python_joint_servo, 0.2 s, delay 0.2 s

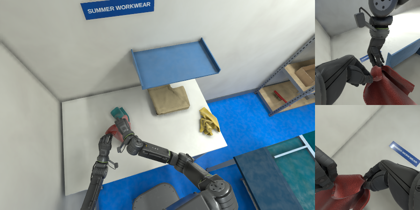R joints 31 4 -45 98 -28 -58 49, 615 27 306, 64 7 -76, 76 8 65, 3, tips 8 34 105, 18 48 107, 3 51 108, -11 40 102, -23 42 92. L joints 20 34 -46 89 37 32 1, 573 89 271, 78 -58 -25, -19 16 -97, 0, tips 10 -34 106, 15 -39 104, 3 -42 107, -10 -38 103, -24 -40 91. Torso joints 871. Base. Camera 219 26 1214, 39 -26 -88, -46 -89 6
right.servo_j([0.542, 0.078, -0.787, 1.704, -0.488, -1.020, 0.861])
right.gripper.move(0.003)
right.move_thumb(0.008, 0.034, 0.105)
right.move_index(0.018, 0.048, 0.107)
right.move_middle(0.003, 0.051, 0.108)
right.move_ring(-0.011, 0.040, 0.102)
right.move_little(-0.023, 0.042, 0.092)
left.servo_j([0.357, 0.601, -0.800, 1.550, 0.644, 0.551, 0.022])
left.gripper.move(0.000)
left.move_thumb(0.010, -0.034, 0.106)
left.move_index(0.015, -0.039, 0.104)
left.move_middle(0.003, -0.042, 0.107)
left.move_ring(-0.010, -0.038, 0.103)
left.move_little(-0.024, -0.040, 0.091)
torso.move(0.871)
base.move(0.000, 0.000, 0.000)

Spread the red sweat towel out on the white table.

right.servo_j([0.555, 0.041, -0.785, 1.663, -0.543, -1.029, 0.887])
right.gripper.move(0.000)
right.move_thumb(0.015, 0.055, 0.096)
right.move_index(0.017, 0.036, 0.102)
right.move_middle(0.004, 0.041, 0.103)
right.move_little(-0.023, 0.041, 0.092)
left.servo_j([0.711, 0.772, -1.102, 1.451, 0.528, 0.572, 0.468])
left.move_thumb(0.015, -0.057, 0.097)
left.move_index(0.017, -0.029, 0.100)
left.move_middle(0.004, -0.035, 0.103)
left.move_ring(-0.010, -0.039, 0.103)
